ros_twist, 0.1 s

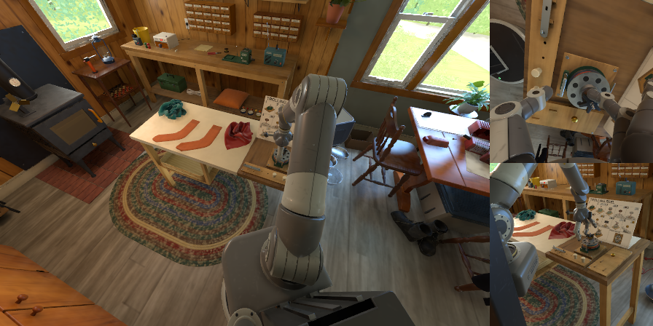R 612 -238 120, 0 -1 -100, 90 -43 0, 63, tips 0 -47 173, 30 124 157, 0 39 174, -30 124 157. Base. Camera 12 137 895, 59 -16 -79, -26 -97 0

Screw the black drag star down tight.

twist: {linear: {x: 0.036, y: -0.089, z: -0.005}, angular: {x: 0.01, y: 0.01, z: 0.18}}
gripper: {position: 0.067}
thumb: {thumb_x: 0.000, thumb_y: 0.000, thumb_z: 0.000}
index: {index_x: 0.000, index_y: 0.000, index_z: 0.000}
middle: {middle_x: 0.000, middle_y: 0.000, middle_z: 0.000}
ring: {ring_x: 0.000, ring_y: 0.000, ring_z: 0.000}
cmd_vel: {linear: {x: 0.000, y: 0.000}, angular: {z: 0.00}}
